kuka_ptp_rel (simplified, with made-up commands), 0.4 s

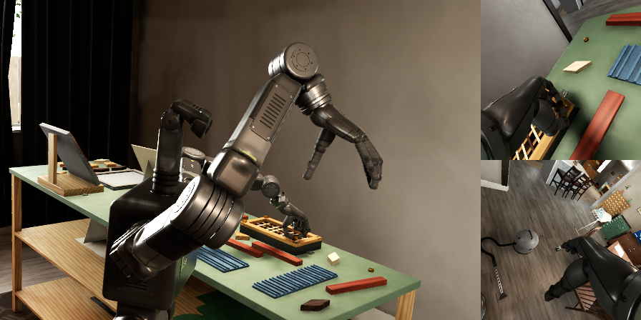R joints 136 44 -69 79 -91 115 -144, 422 -273 1362, 0 0 -100, 100 0 0, 96, tips 15 -12 123, 21 106 124, 4 106 125, -13 107 122, -28 104 102. L joints 67 110 -79 96 91 -37 11, 334 657 920, 3 1 -100, -93 -36 -3, 6, tips 18 -31 107, 18 -61 108, 7 -45 62, -10 -42 56, -22 -41 51. Torso joints 264. Base. Camera 370 -1277 1572, -13 97 -19, 99 15 7

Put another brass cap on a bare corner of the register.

L: PTP_REL {A1 -0.14, A2 -0.23, A3 -0.34, A4 -0.23, A5 -0.03, A6 0.34, A7 -0.31}
L: GRIP(0.0)
